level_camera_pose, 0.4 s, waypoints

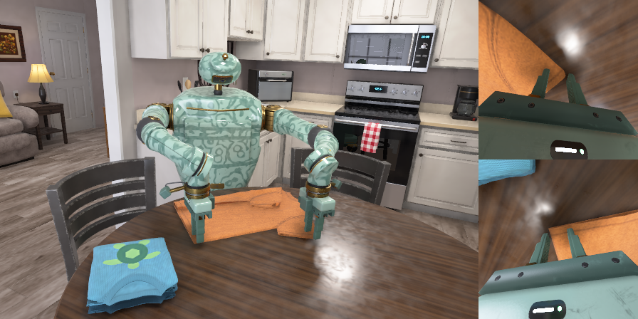R -98 484 811, 1 100 0, -40 0 92, 35. L 234 486 852, 0 100 1, 40 1 -92, 35. Base. Camera 1419, 1 30 95, 100 -4 0
R475621453501600500460500592035 L559621463500600501540501408035 B500500500

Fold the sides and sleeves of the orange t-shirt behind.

R475622453 L559622463
